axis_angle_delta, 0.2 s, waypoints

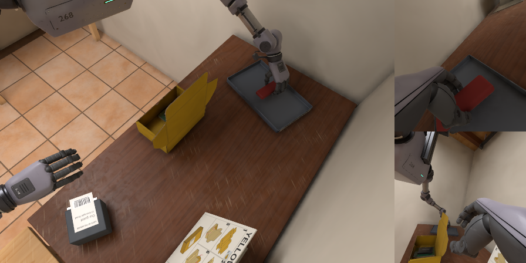R 323 -246 1148, -29 71 -64, 31 70 64, 40, tips 15 19 125, 23 75 126, 5 74 125, -13 74 122, -34 75 109. L 339 606 857, 0 1 -100, -100 10 0, 43, tips 15 -15 124, 23 -74 126, 5 -72 125, -13 -71 122, -32 -68 109. Base. Camera 710 -146 1769, -37 32 -87, 59 81 5

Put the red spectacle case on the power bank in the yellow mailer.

right position: -0.1 0.0 -0.1; gripper: 3.9; thumb: 0.0 0.1 0.0; middle: 0.0 0.0 -0.1; ring: 0.0 0.0 0.0; little: 0.0 0.0 0.0
left position: 0.1 -0.2 1.9; rotation: -0.58 0.05 -0.81 0.2; gripper: 2.9; thumb: 0.2 -2.3 -0.4; index: -0.1 1.2 -0.2; middle: 0.0 0.7 -0.2; ring: 0.0 0.3 -0.1; little: 0.0 0.0 0.0
base: 0.0 0.0 0.0
